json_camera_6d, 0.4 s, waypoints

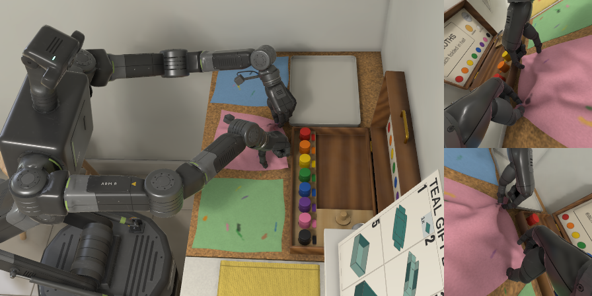R 163 32 1805, 14 70 70, 79 -51 34, 39, tips 15 10 124, 15 83 125, 6 44 74, -10 40 66, -22 39 59. L 184 -83 1899, 9 64 76, -49 -64 60, 0, tips 16 -39 123, 16 -58 125, 7 -44 65, -10 -42 57, -22 -41 52. Base. Camera 1433, -8 -64 -77
{"right": {"position": [0.163, 0.032, 1.805], "rotation": [-0.597, -0.504, 0.624, 0.789, -0.509, 0.343], "gripper": 0.039, "thumb": [0.015, 0.010, 0.124], "index": [0.015, 0.083, 0.125], "middle": [0.006, 0.044, 0.074], "ring": [-0.010, 0.040, 0.066], "little": [-0.022, 0.039, 0.059]}, "left": {"position": [0.184, -0.083, 1.899], "rotation": [-0.868, 0.425, -0.258, -0.489, -0.637, 0.596], "gripper": 0.000, "thumb": [0.016, -0.039, 0.123], "index": [0.016, -0.058, 0.125], "middle": [0.007, -0.044, 0.065], "ring": [-0.010, -0.042, 0.057], "little": [-0.022, -0.041, 0.052]}, "base": [0.000, 0.000, 0.000]}

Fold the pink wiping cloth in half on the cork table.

{"right": {"position": [0.163, 0.036, 1.807], "rotation": [-0.595, -0.504, 0.626, 0.790, -0.510, 0.341], "gripper": 0.039, "thumb": [0.015, 0.010, 0.124], "index": [0.014, 0.083, 0.125], "middle": [0.006, 0.044, 0.074], "ring": [-0.010, 0.040, 0.066], "little": [-0.021, 0.039, 0.059]}, "left": {"position": [0.184, -0.084, 1.902], "rotation": [-0.868, 0.423, -0.260, -0.490, -0.645, 0.586], "gripper": 0.000, "thumb": [0.015, -0.040, 0.123], "index": [0.016, -0.055, 0.123], "middle": [0.007, -0.044, 0.065], "ring": [-0.011, -0.042, 0.058], "little": [-0.021, -0.041, 0.052]}, "base": [0.000, 0.000, 0.001]}
